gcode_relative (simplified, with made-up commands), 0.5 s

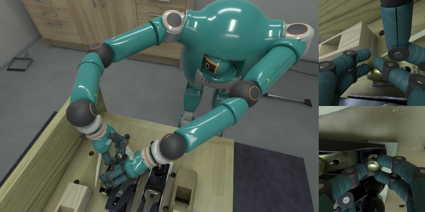R 591 -302 46, 0 26 -97, -100 -7 -2, 10, tips 0 -14 145, 12 15 147, -12 11 145. L 675 -300 73, 41 -77 -48, -80 -5 -59, 4, tips 0 11 145, 12 -10 147, -12 -10 147. Camera 809 -91 658, -60 -17 -79, -26 97 -1

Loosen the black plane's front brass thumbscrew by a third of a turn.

T1 G91 G1 X-2.5 Y-1.6 Z8.5 A0.0 B0.0 C0.0 S16.0
T1 M100 (thumb) 0.0 -5.4 0.5
T1 M100 (index) 0.0 11.9 3.4
T1 M100 (middle) 0.0 2.4 -0.6
T2 G91 G1 X0.0 Y7.7 Z20.7 A0.0 B0.0 C0.0 S37.9
T2 M100 (thumb) 0.0 17.5 -1.7
T2 M100 (index) 0.0 -12.1 0.0
T2 M100 (middle) 0.0 -12.1 0.0
